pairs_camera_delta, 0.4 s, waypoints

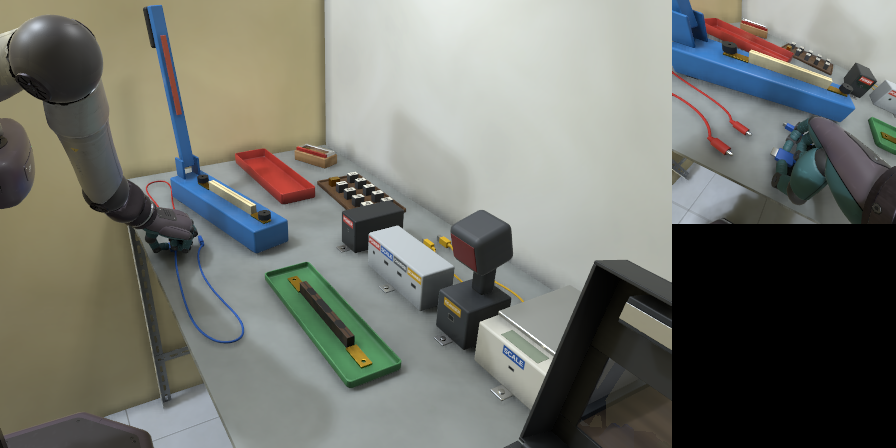R -341 54 1172, -15 72 67, 87 -23 44, 5, tips 19 33 107, 18 61 108, 6 44 69, -10 40 61, -21 39 55. Base. Camera 583, 0 -89 -46

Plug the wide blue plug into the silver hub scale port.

position x=+0 y=-39 z=-19 rotation rx=+0.0 ry=-0.5 rz=-0.2 grip=-5 thumb thumb_x=+2 thumb_y=+23 thumb_z=-16 index index_x=+5 index_y=-24 index_z=-17 middle middle_x=+0 middle_y=+0 middle_z=-3 ring ring_x=+0 ring_y=+1 ring_z=-4 little little_x=+0 little_y=+1 little_z=-3 | base forward=+0 left=+0 turn_left=+0.0
